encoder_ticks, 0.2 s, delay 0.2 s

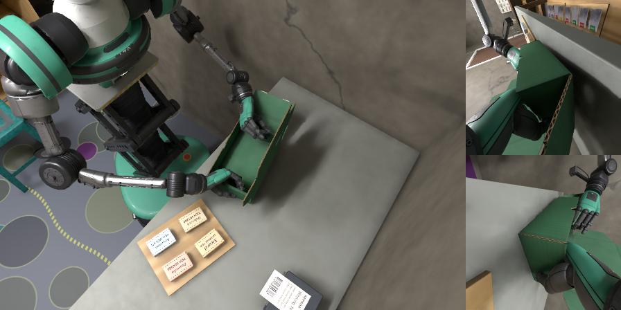R joints 24 26 -35 92 62 -43 -99, 550 -52 832, 75 12 -65, -19 98 -3, 3, tips 18 40 123, 21 58 124, 5 57 125, -12 57 121, -27 56 109. L joints -6 28 -11 113 55 -26 -109, 515 170 881, 93 10 -35, -10 99 1, 4, tips 16 -35 124, 21 -53 125, 5 -53 125, -12 -47 120, -29 -90 109. Torso joints 298. Base. Camera 754 -345 1755, -28 38 -88, 80 61 1
2321,2349,1655,3096,2751,1562,916,3,18,40,123,21,58,124,5,57,125,-12,57,121,-27,56,109,1980,2366,1928,3334,2676,1753,806,4,16,-35,124,21,-53,125,5,-53,125,-12,-47,120,-29,-90,109,298,0,0,2048

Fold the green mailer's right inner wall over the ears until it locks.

2282,2355,1666,3132,2687,1589,969,0,19,68,108,20,44,119,5,48,121,-12,54,120,-27,55,109,1991,2336,2014,3413,2622,1574,973,24,15,-23,124,21,-67,125,5,-67,125,-14,-66,122,-28,-99,106,298,0,0,2048
